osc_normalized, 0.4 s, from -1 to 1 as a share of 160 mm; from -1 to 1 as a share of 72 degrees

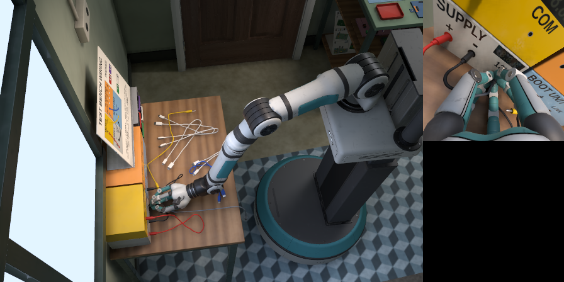R 795 165 816, 94 13 -32, 3 -95 -31, 6, tips 0 -10 146, 11 -4 146, 7 10 146, -6 9 146, -9 -3 146. Base. Camera 629 781 2360, -5 -49 -87, -99 11 0

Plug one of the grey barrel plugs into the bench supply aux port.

[0.018, -0.004, 0.002, 0.000, 0.000, 0.000, 1.00, 0.000, 0.000, 0.000, 0.000, 0.000, 0.000, 0.000, 0.000, 0.000, 0.000, 0.000, 0.000, 0.000, 0.000, 0.000, 0.000, 0.000, 0.000]
